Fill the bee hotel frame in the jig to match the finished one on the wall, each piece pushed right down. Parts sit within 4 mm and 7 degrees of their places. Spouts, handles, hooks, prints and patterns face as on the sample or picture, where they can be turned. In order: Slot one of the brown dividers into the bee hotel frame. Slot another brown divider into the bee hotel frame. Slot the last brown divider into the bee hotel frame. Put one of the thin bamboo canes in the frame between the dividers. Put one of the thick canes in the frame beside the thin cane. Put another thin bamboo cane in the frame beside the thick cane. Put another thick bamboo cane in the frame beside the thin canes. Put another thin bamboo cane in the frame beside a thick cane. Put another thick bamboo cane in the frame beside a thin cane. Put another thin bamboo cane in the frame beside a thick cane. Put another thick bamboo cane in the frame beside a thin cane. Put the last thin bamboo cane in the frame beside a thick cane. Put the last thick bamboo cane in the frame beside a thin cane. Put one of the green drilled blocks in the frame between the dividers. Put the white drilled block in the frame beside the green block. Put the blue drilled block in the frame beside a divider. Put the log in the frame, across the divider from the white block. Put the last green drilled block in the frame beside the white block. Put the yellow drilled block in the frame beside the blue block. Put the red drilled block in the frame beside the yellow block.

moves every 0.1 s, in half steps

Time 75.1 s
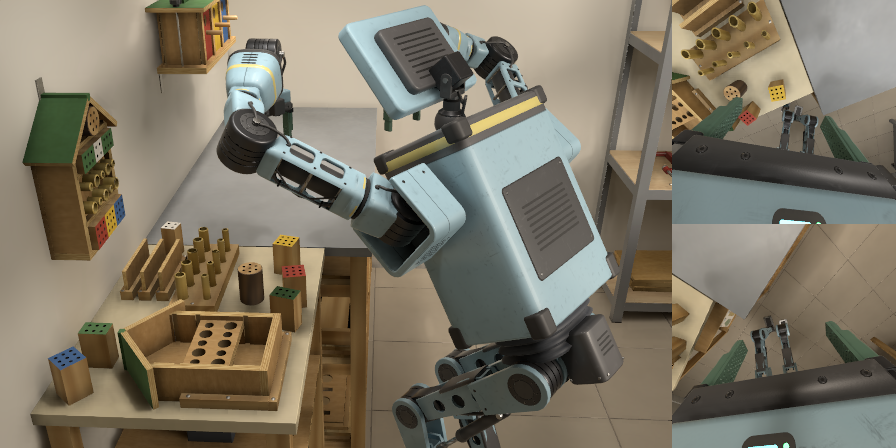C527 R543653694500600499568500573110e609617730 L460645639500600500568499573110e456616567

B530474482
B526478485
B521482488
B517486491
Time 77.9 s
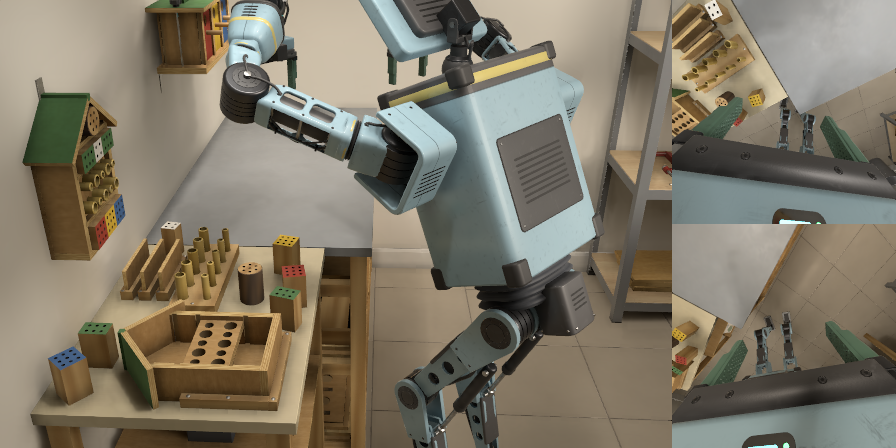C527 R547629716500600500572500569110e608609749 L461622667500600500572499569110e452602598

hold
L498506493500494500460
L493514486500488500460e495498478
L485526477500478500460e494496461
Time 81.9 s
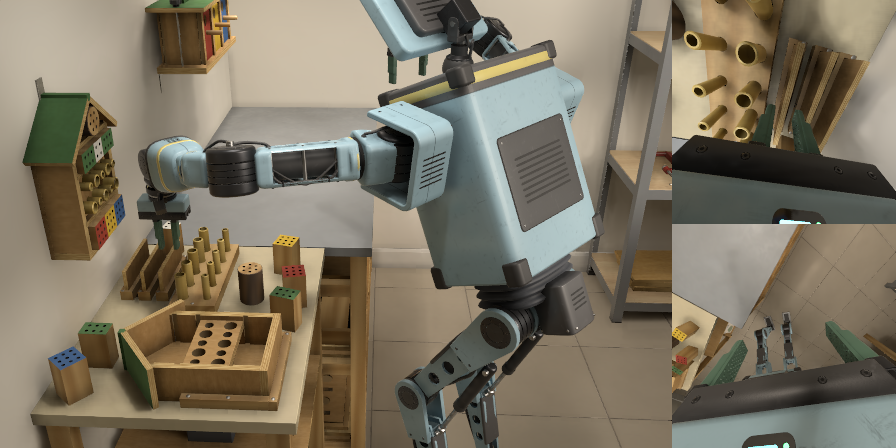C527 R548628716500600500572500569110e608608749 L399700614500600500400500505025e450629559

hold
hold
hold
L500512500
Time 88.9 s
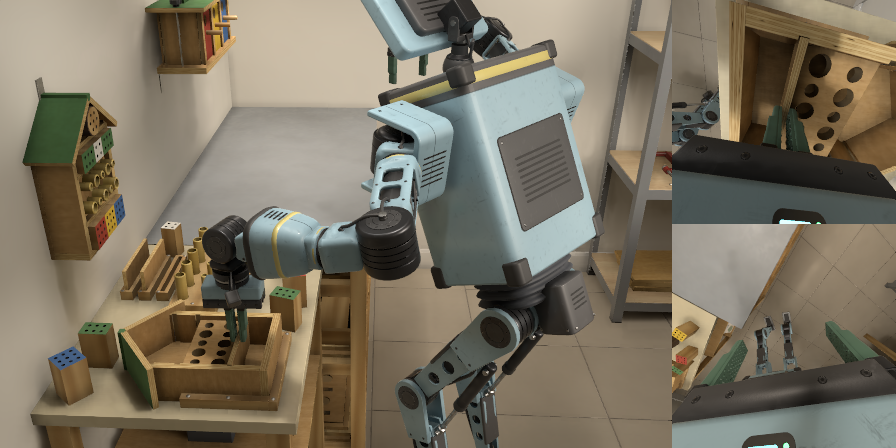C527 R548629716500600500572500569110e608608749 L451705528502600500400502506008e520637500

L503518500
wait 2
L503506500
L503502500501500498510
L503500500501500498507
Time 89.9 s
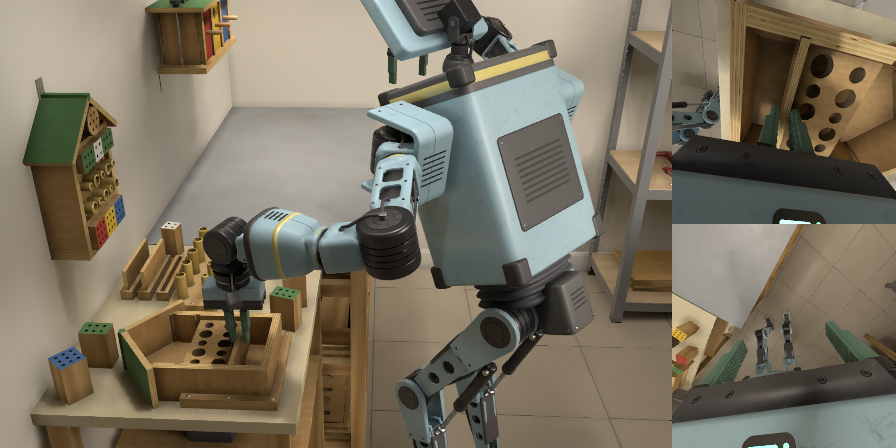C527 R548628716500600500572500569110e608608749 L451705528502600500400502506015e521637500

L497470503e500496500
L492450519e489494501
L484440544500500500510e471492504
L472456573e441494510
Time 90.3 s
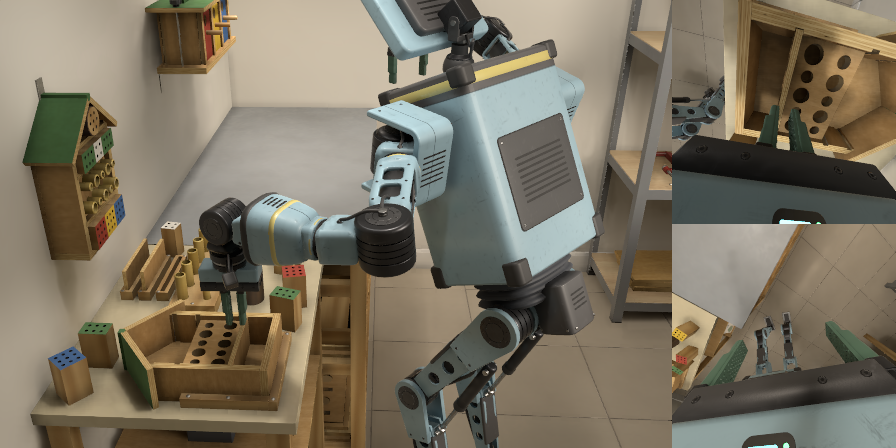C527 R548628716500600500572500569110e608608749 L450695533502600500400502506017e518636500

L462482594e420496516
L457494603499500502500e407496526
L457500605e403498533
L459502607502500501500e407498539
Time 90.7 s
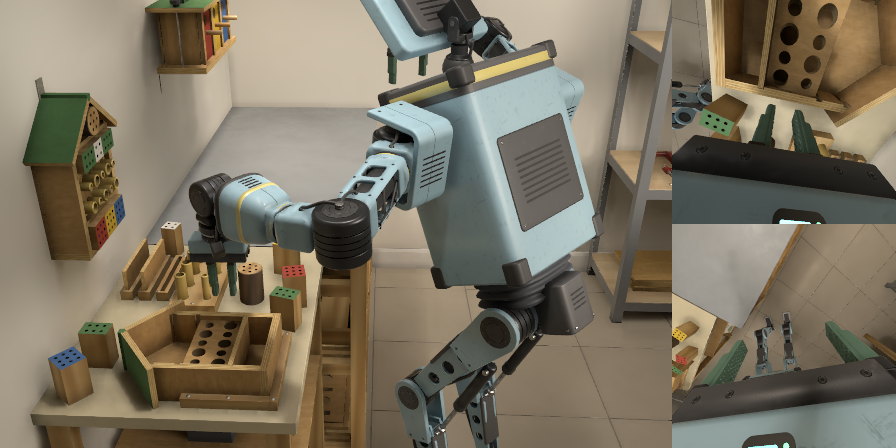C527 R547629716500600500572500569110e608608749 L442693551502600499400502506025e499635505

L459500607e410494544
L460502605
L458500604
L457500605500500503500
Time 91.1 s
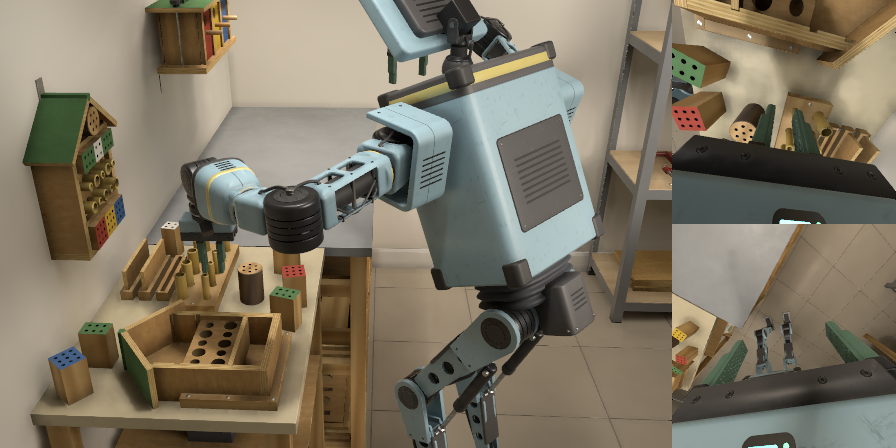C527 R548628716500600500572500569110e608608749 L432692576502600500400502506025e479633517

L458502604
L454500603
L447500596e430488585
L435500592e435484592
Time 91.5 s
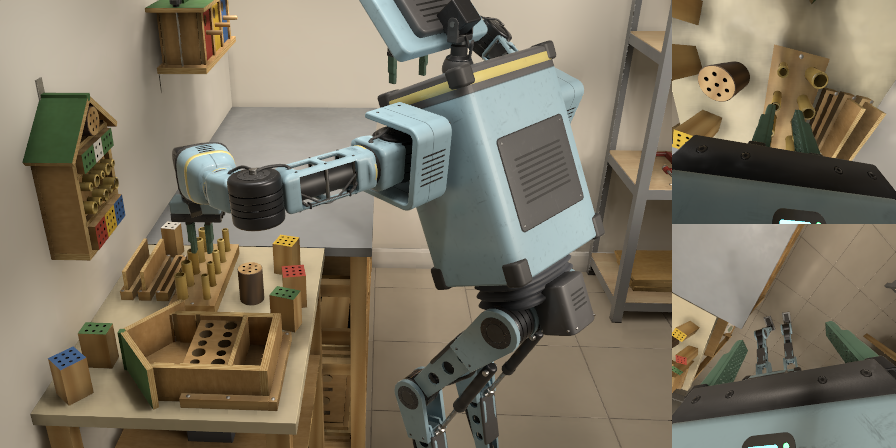C527 R548628716500600500572500569110e608608749 L421693598501600500400501506025e462631534

L424500580
L413502562
L402504547
L402512532
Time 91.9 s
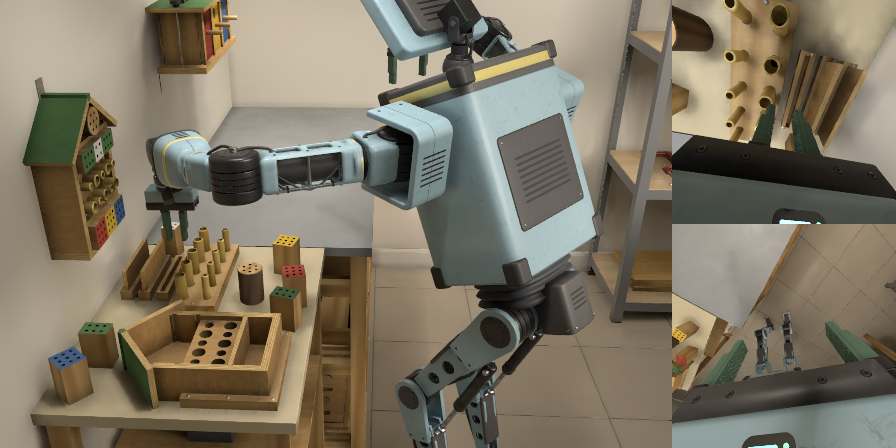C527 R548629716500600500572500569110e608608749 L402693613501600500400501506025e451629554

L410520523
L438528510500500503500
L471530504
L489522498
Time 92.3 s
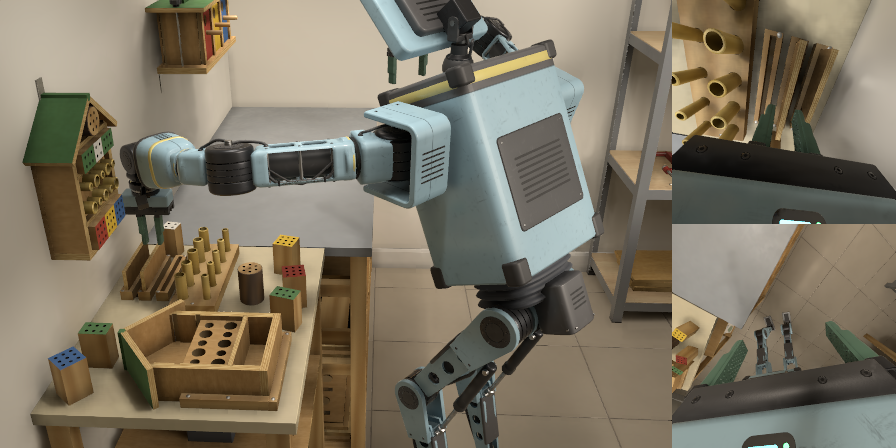C527 R547629716500600500572500569110e608608749 L389698616500600500400500506025e447632568

L497510497
hold
hold
hold
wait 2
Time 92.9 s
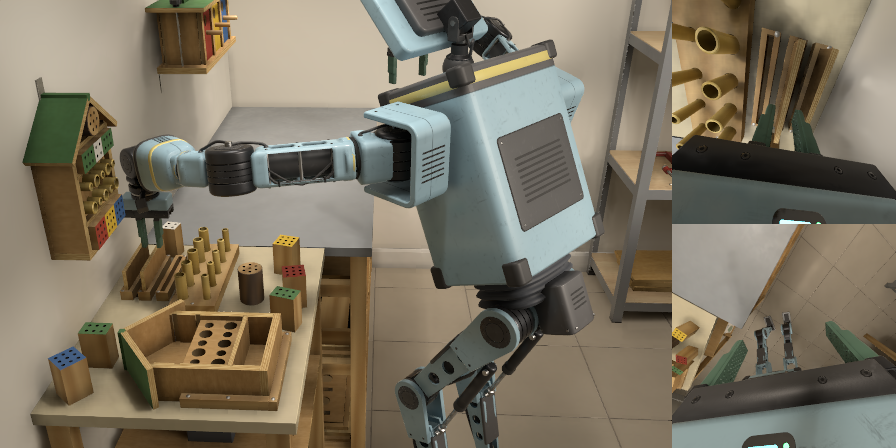C527 R548629716500600500572500569110e608608749 L388699616500600500400500506025e447632568

L500500497
hold
hold
hold
L500514497
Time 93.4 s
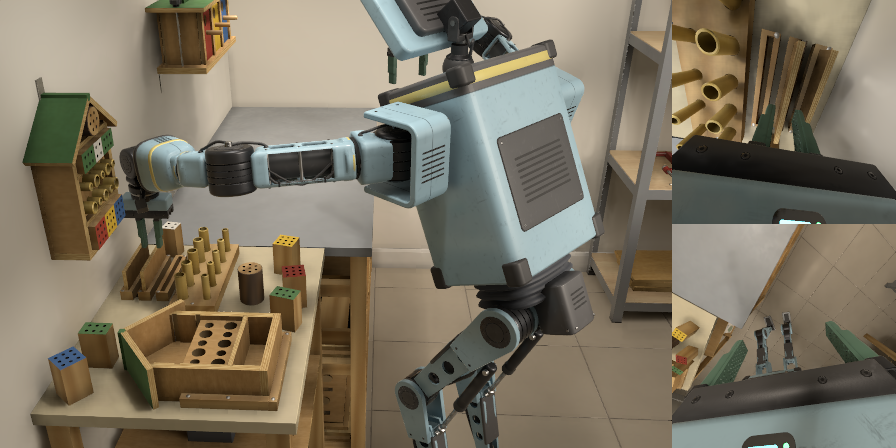C527 R548629716500600500572500569110e608608749 L388699616500600500400500506025e447632568

L500526497500498500500
L498530499
L500526500
L500516500
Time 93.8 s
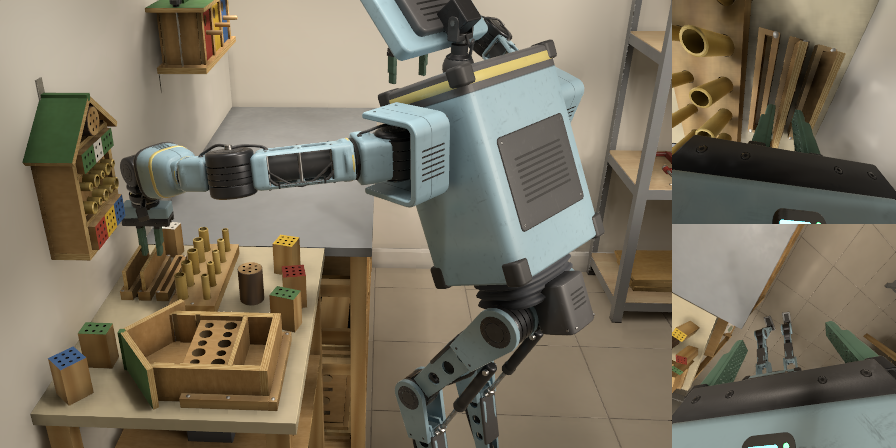C527 R547629716500600500572500569110e608608749 L388705615500600500400500505025e447634569

L500506500
hold
L502500501500500500475
hold
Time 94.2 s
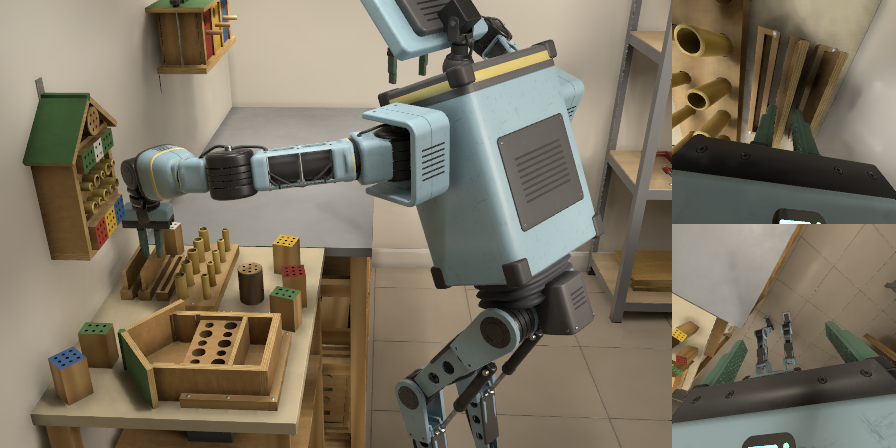C527 R548629716500600500572500569110e608608749 L388706615500600500400500505015e447635569

hold
hold
L498498499
L498486499
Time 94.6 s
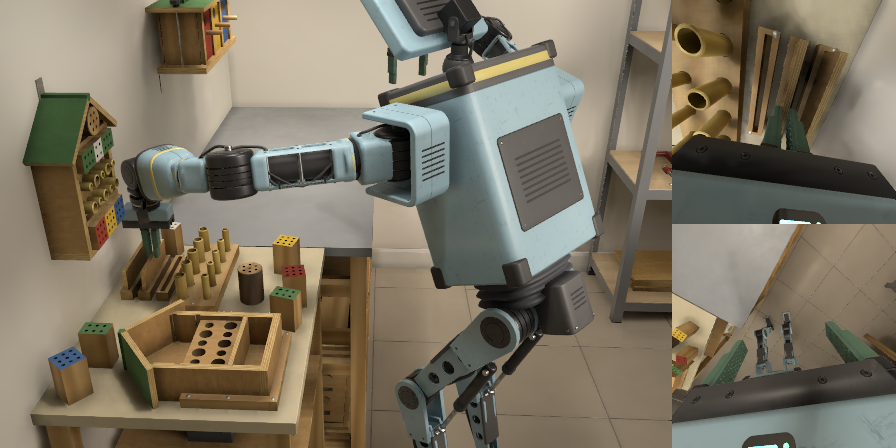C527 R548629716500600500572500569110e608608749 L388705615500600500400500505008e447635569

L500468500
L500438500e499472492
L502414501e501464490
L506400500e502460489
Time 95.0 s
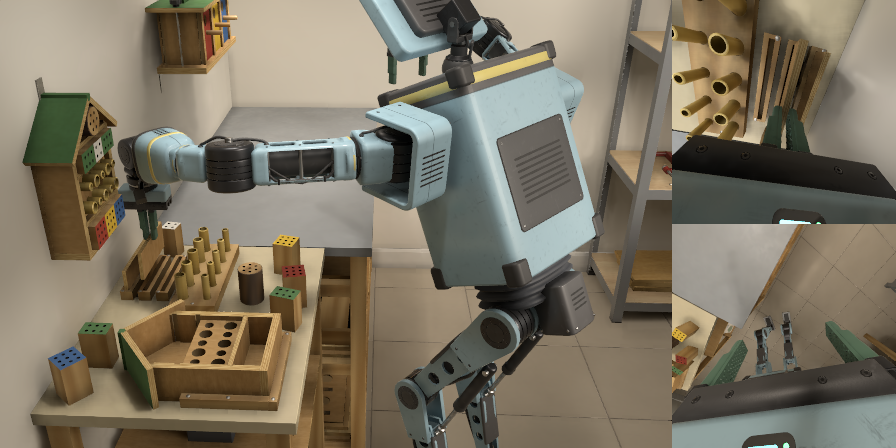C527 R548628716500600500572500569110e608608749 L388691615500600500400500505008e448630567

L518400497
L552426489
L582458478
L595482466
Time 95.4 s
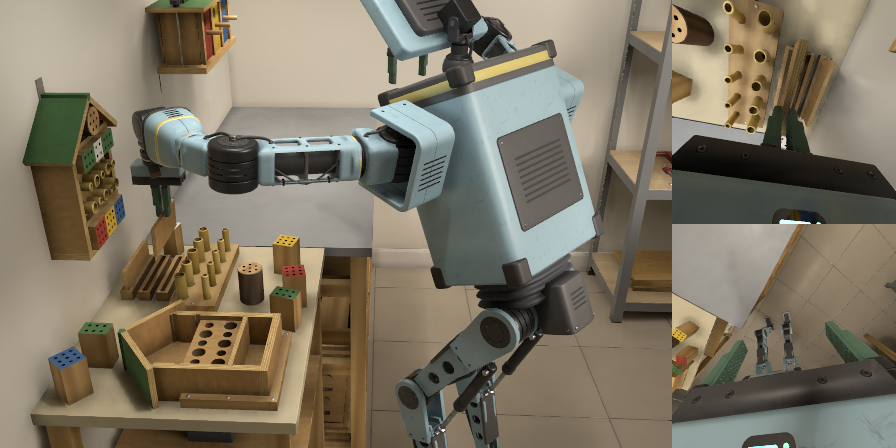C527 R548629716500600500572500569110e608608749 L401677612499600500400499505008e451624556

L596494453
L581500433
L564500416
L545500401
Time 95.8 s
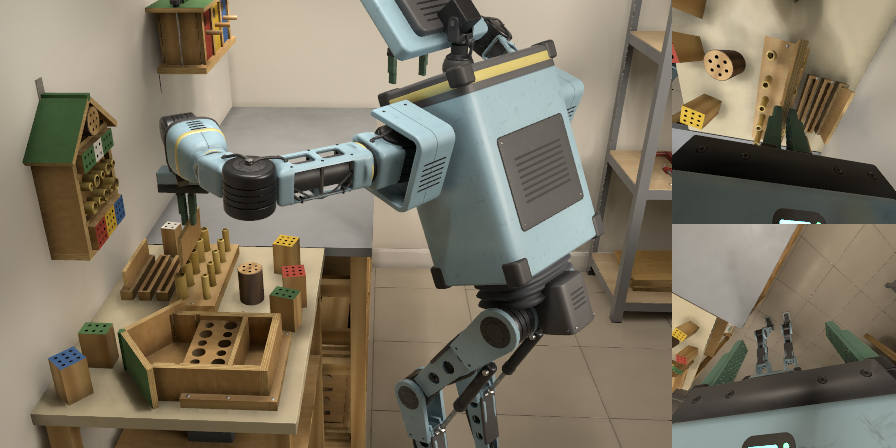C527 R548629716500600500572500569110e608608749 L418677597499600500400499505008e460628536

L529500396501500498500
L518500389
L513500390e563524438
L511500391e563526448
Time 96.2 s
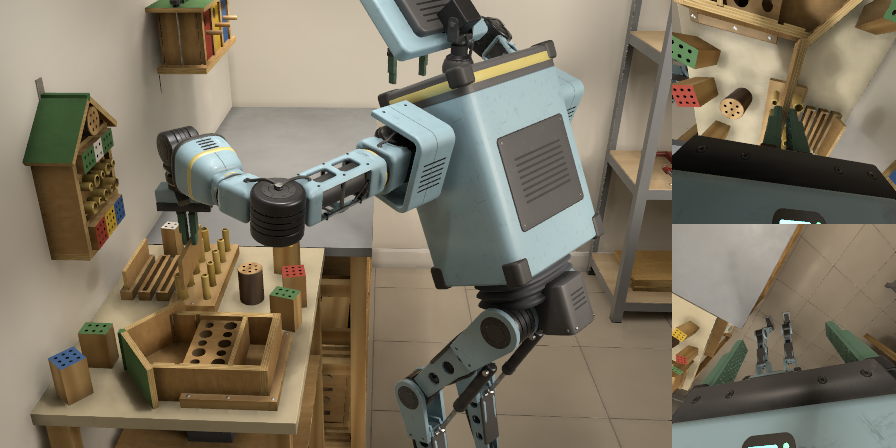C527 R548629716500600500572500569110e608608749 L422677573500600501400500505008e474633521

L511500391e563528451
L510500390
L511502391
Re500500500 L511500391e558494466
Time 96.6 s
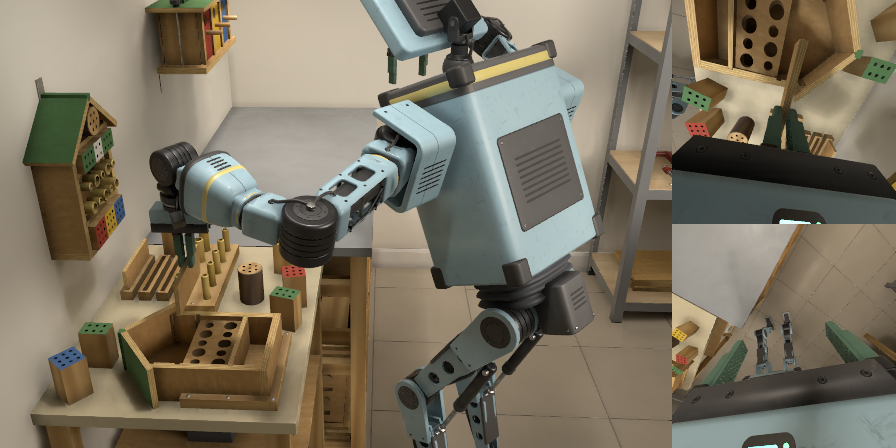C527 R548629716500600500572500569110e608608749 L424677550500600501400500505008e487637511

L510504393e556478469
L509518403e548480475
L508532417e542496481
L504536449500500500500e525504490
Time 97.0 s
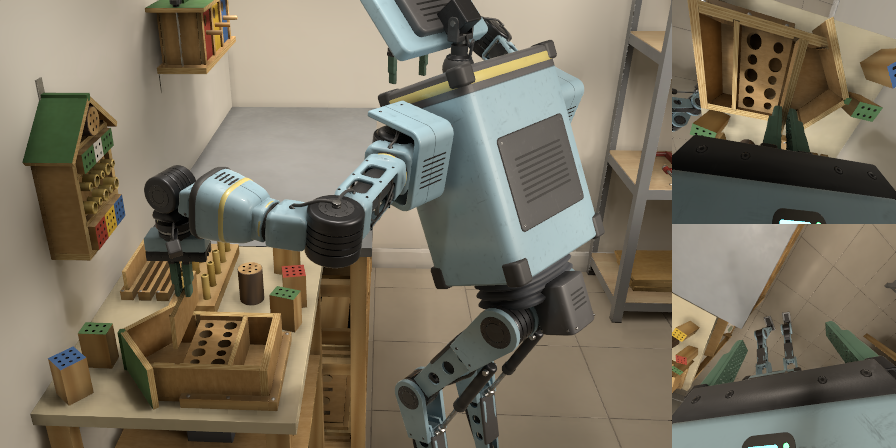C527 R548629716500600500572500569110e608609749 L427682530500600501400500505008e498634506

L501534483e508504497
L498520499e500504500
L499508502
hold
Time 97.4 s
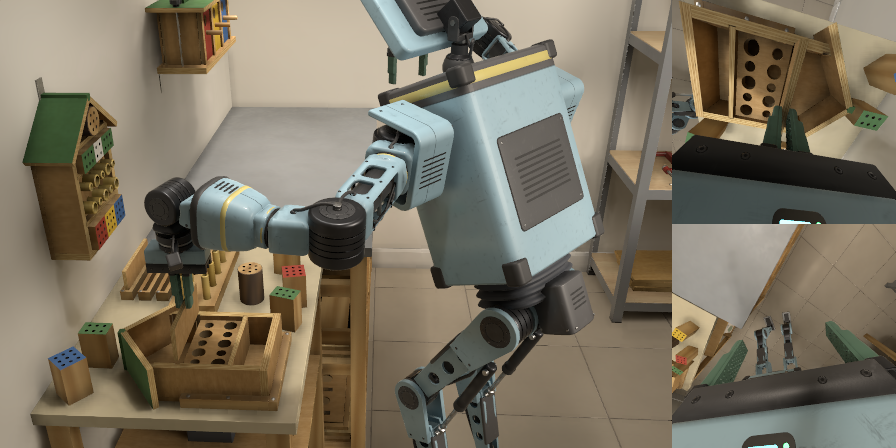C527 R547629716500600500572500569110e608608749 L426686529500600501400500505008e499635505

L500500503
hold
hold
L500500500
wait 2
L501502498
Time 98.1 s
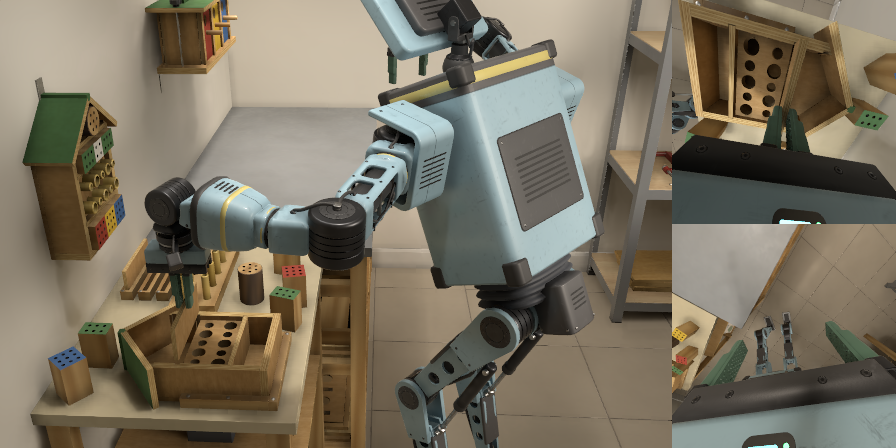C527 R548629716500600500572500569110e608608749 L426686530500600501400500505008e499635505

L500506497500500497500
L500512497498500496500
L500516500
L500518500
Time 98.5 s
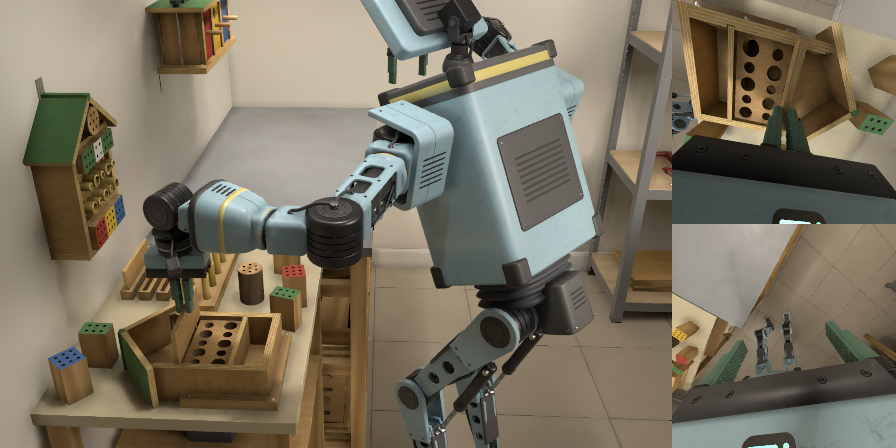C527 R547629716500600500572500569110e608608749 L426689529502600500400502505008e499635506

L501514498
L501510498
hold
hold
L501518498
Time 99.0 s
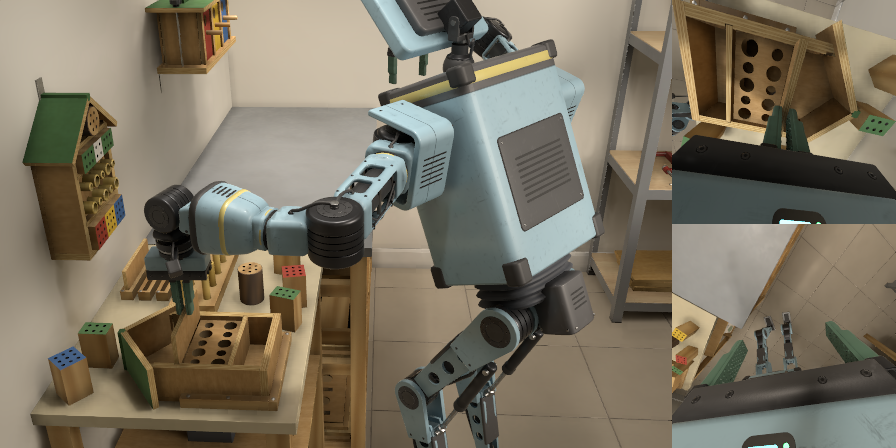C527 R548629716500600500572500569110e608608749 L426689529501600500400501505008e499635505

L501530498
L501550498
L501566498e492512503
L501566498e495514503
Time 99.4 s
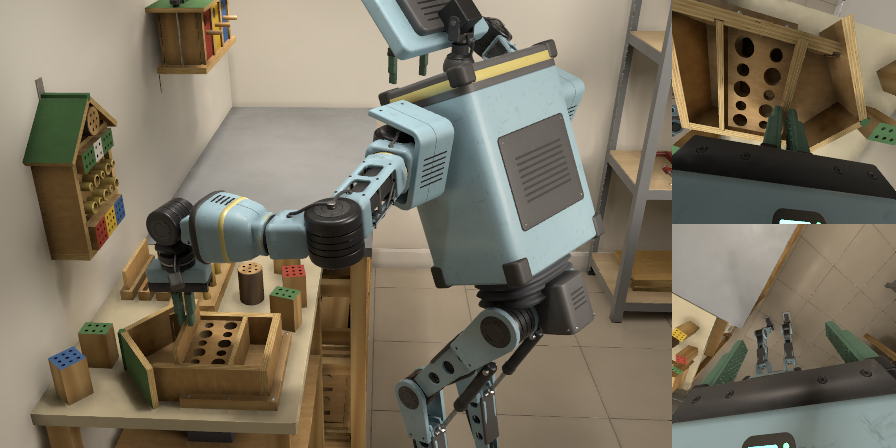C527 R548629716500600500572500569110e608608749 L426697529501600500400501505008e498636506

L501556498e495512503
L501544498
L501530498
L501518498
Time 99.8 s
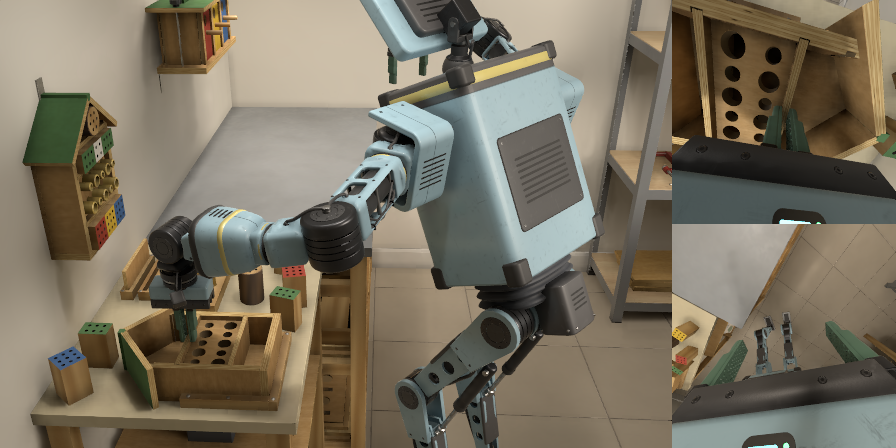C527 R548629716500600500572500569110e607609749 L426705529501600500400501505008e498637506

L501514498
L501514498500502497500
hold
hold
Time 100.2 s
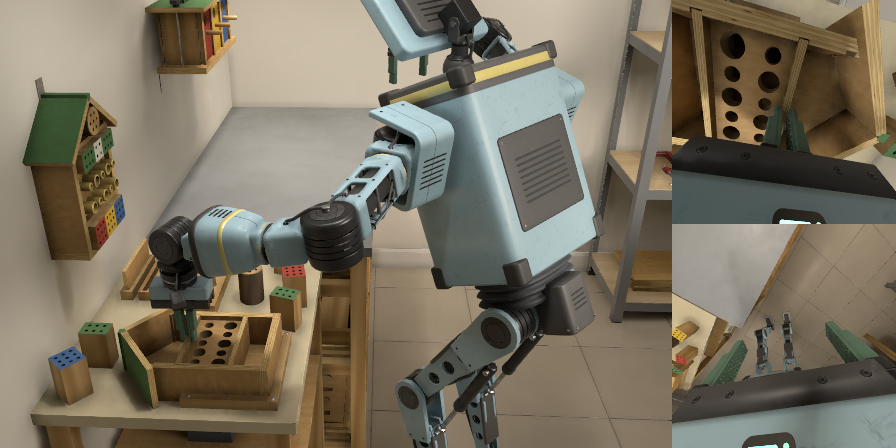C527 R548629716500600500572500569110e607609749 L426705529502600500400502505008e497637506

L501508498
L501502498500500497510
L501500498500500500507
L501500498500500500500
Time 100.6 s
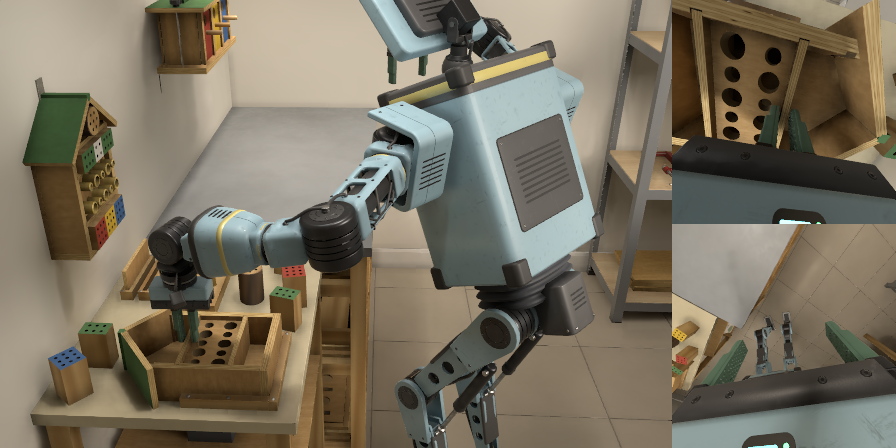C527 R547629716500600500572500569110e607609749 L426705529502600500400502505015e498637506

hold
L500496500
L500486500
L499472504
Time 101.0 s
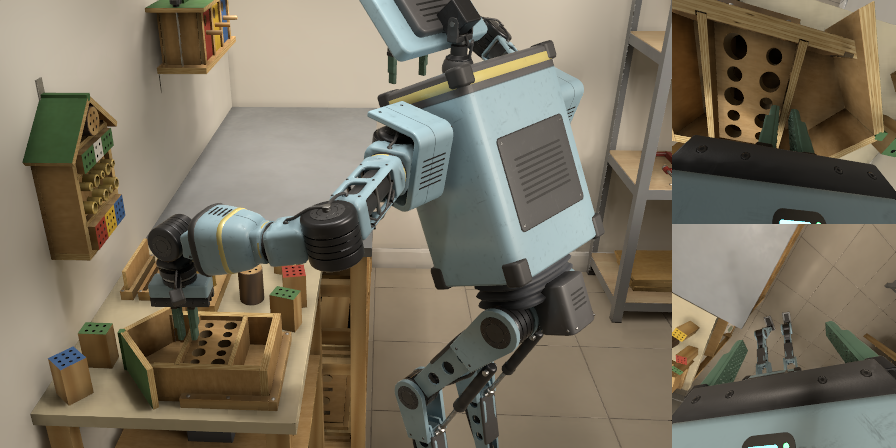C527 R547628716500600500572500569110e607609749 L426703529502600500400502505015e498637506

L496452517
L492440538e488498505
L487454568
L479478592500500503510
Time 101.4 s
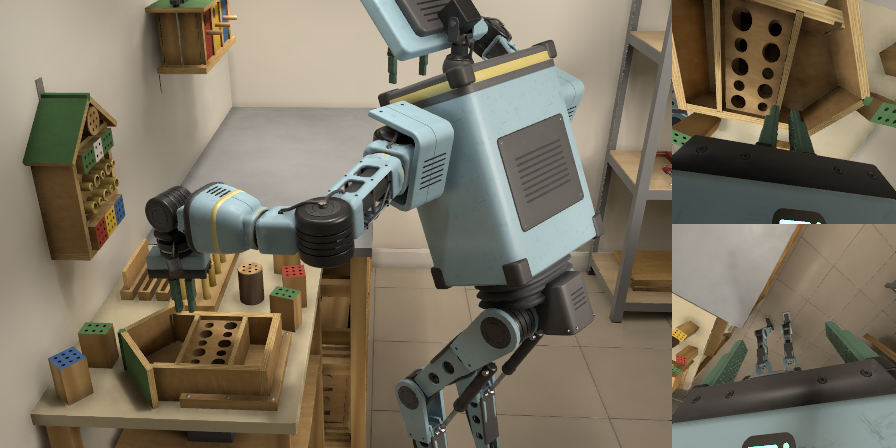C527 R548628716500600500572500569110e607609749 L425693537502600500400502505015e494636507

L477494604
L478500605500500503500e439496535
L478502605e439498540
L477500604500500503500
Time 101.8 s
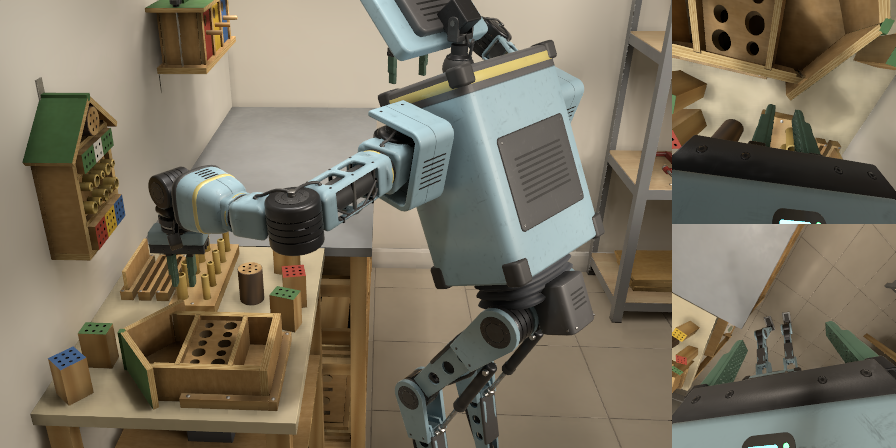C527 R548628716500600500572500569110e608609749 L420692560500600500400500505025e482634515

L477500604500500503500
L477500607502500504500
L477502607
L476502605500500503500
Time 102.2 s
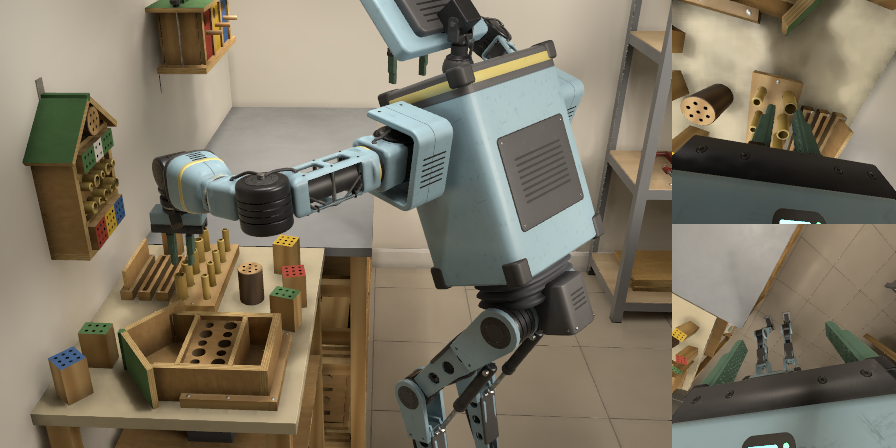C527 R548628716500600500572500569110e607609749 L414692585498600500400498505025e468631527

L470500603500500503500
L461500598e445486579
L446500591500500503500
L432500579502500504500
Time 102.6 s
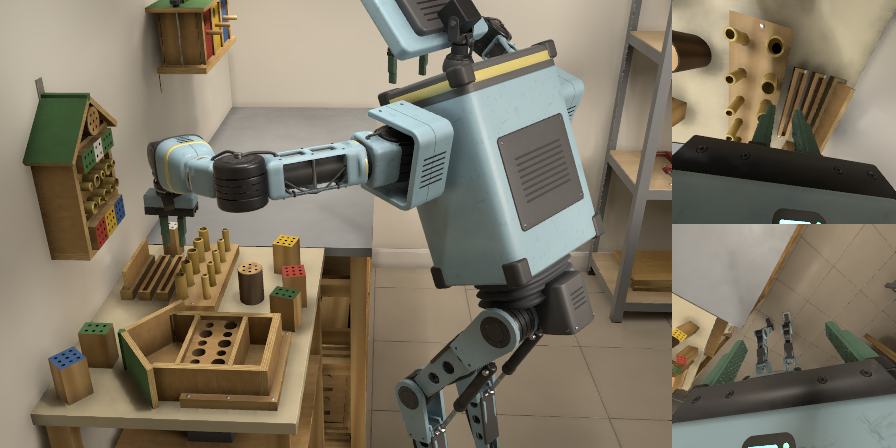C527 R548628716500600500572500569110e608608749 L403692606496600500400496505025e455629545

L420502560
L408502543
L412510530
L422520520
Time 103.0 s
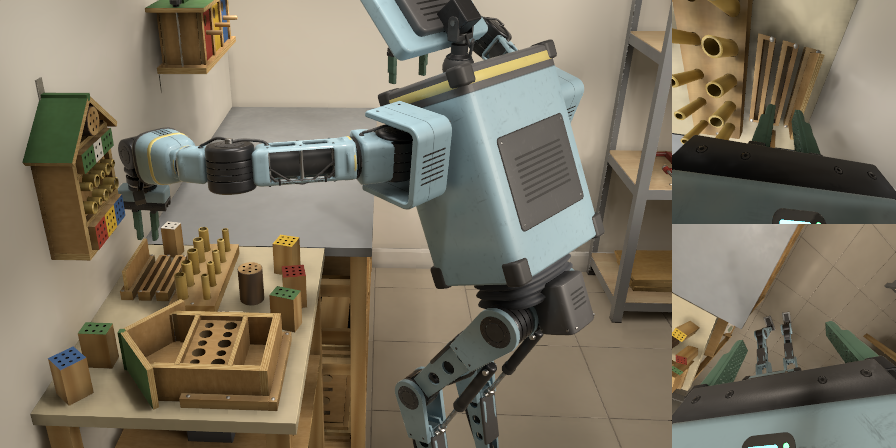C527 R547629716500600500572500569110e608608749 L385694615496600501400496505025e448629565

L441524510
L468528504
L487524500
L497514497
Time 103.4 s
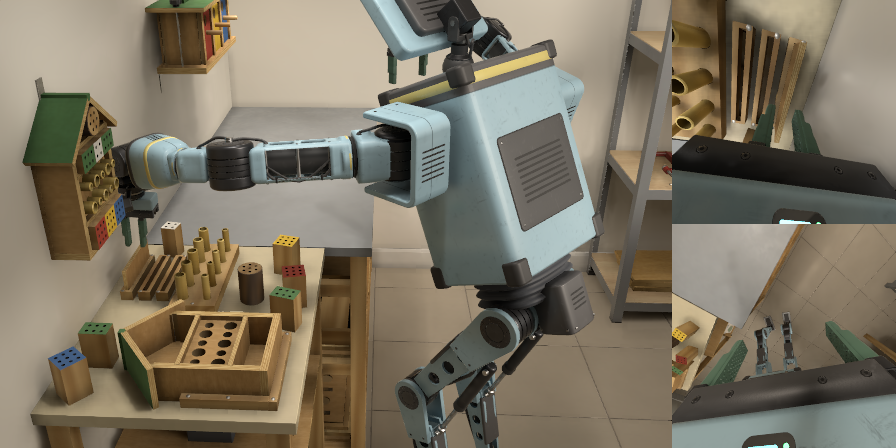C527 R548629716500600500572500569110e608608749 L378699616496600501400496505025e446633577

L500506497499500502500
hold
hold
hold
L499514502
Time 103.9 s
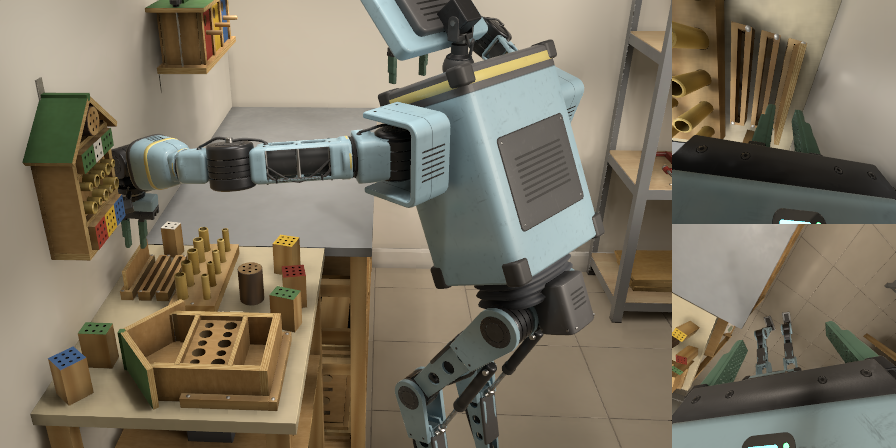C527 R548629716500600500572500569110e608608749 L379699616495600500400495505025e446633576

L499528502
L499534502
L500530500
L500518500
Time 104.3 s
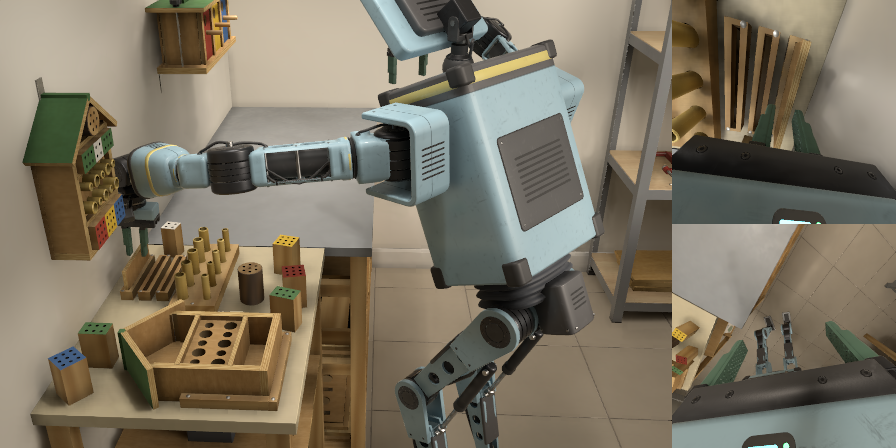C527 R547629716500600500572500569110e608608749 L378705616495600500400495505025e446636578

L500506500
hold
L500500500500500500475
L500500500
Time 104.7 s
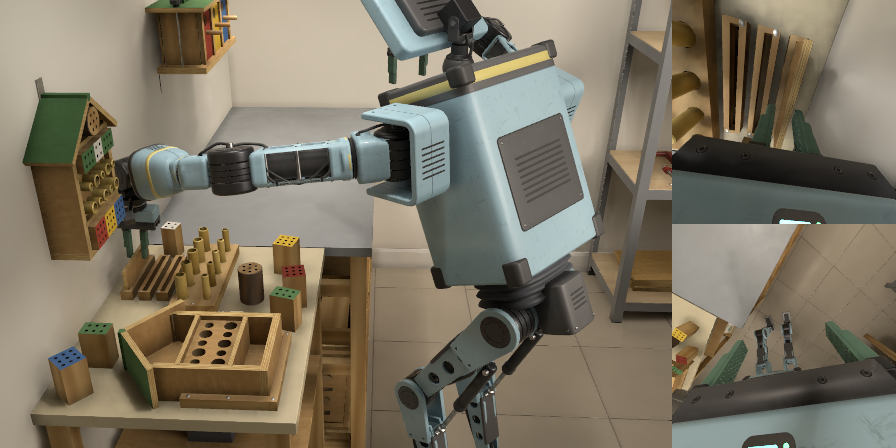C527 R548629716500600500572500569110e608608749 L378706616495600500400495505021e446637578

hold
hold
L500496500
L500486500
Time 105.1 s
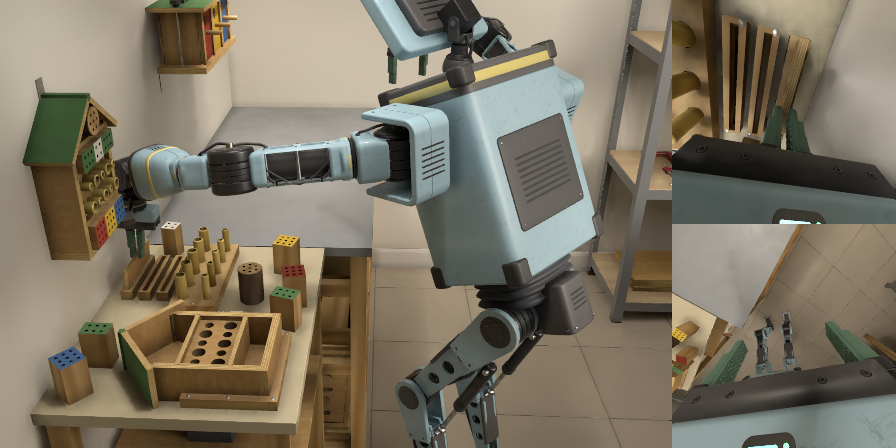C527 R548629716500600500572500569110e608608749 L378706616495600500400495505008e446636578

L501468498
L503442500e500466484
L502420501
L504402501
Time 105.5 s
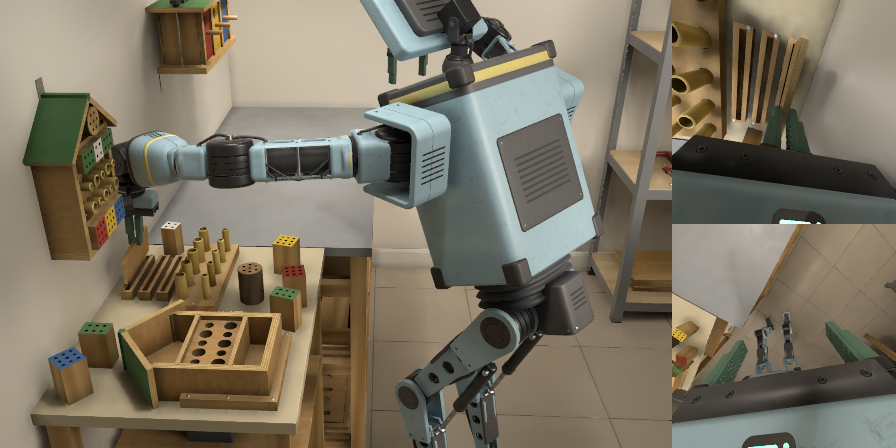C527 R548629716500600500572500569110e607609749 L379695616495600500400495505008e446630576

L513400498
L539422491
L567450483
L587474472
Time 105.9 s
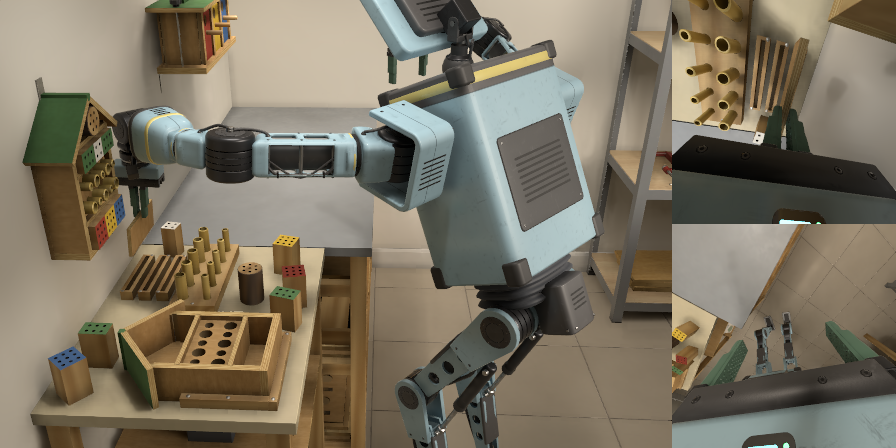C527 R547629716500600500572500569110e607609749 L387678614495600500400495505008e448624565

L595490463501500498500
L588498443
L573500423
L552502408501500496500
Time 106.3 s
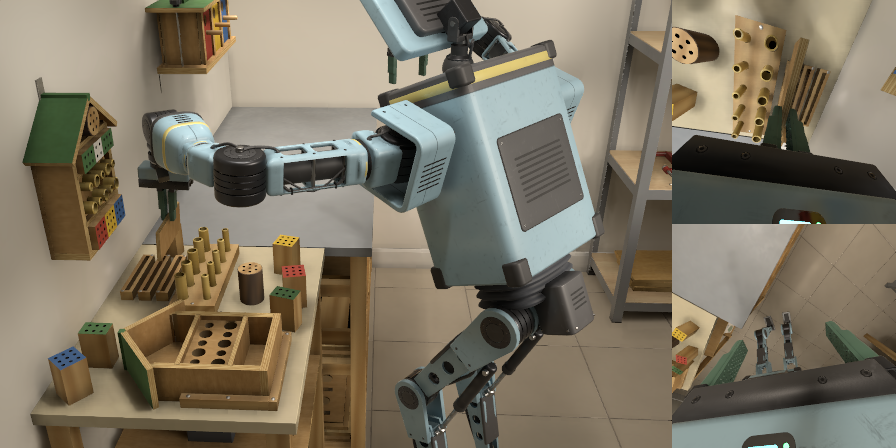C527 R548629716500600500572500569110e608609749 L405676603495600500400495505008e456626543

L533502400
L519500395501500496500
L511500391
L507500393500500497500
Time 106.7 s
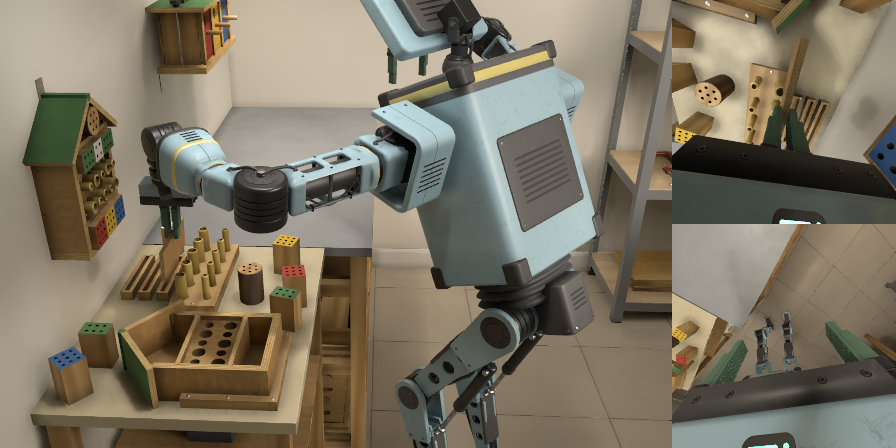C527 R548629716500600500572500569110e608609749 L411676581497600502400497505008e467631527

Re502500501 L507500390e549524452
L507500390
L507500393500500497500
L507500393
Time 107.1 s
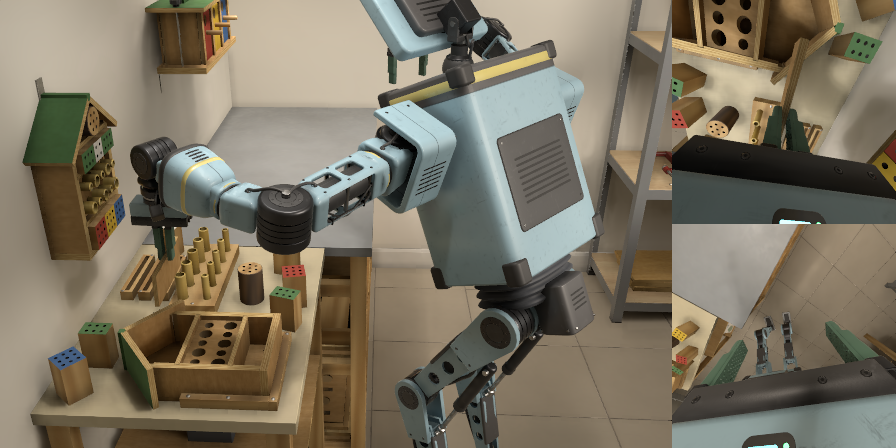C527 R548629716500600500572500569110e608609749 L412677557498600502400498505008e478635517

L506502392e539516473
L506508397498500499500e535518477
L507518406500500497500
L503524434
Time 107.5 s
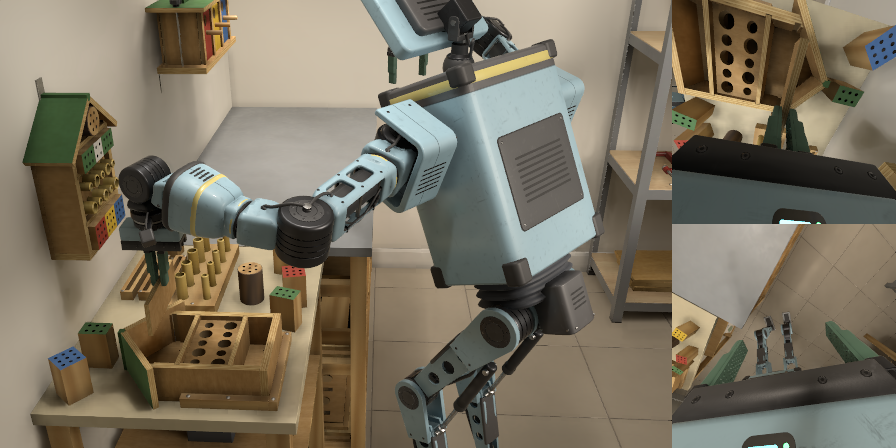C527 R548628716500600500572500569110e608608749 L414679535500600502400500506008e486638512

L501526464
L499518489
L500508497
L502502501
